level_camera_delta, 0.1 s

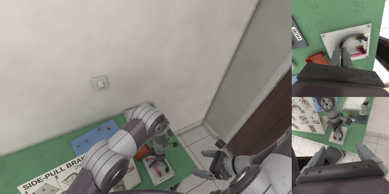R 235 633 240, -55 75 36, 62 8 78, 94. L 71 838 341, -1 100 -1, 6 -1 -100, 11. Base. Camera 888, 0 70 72, 100 0 0

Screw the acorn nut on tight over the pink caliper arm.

R500500500500500500500 L500500501500539499489 B500500500
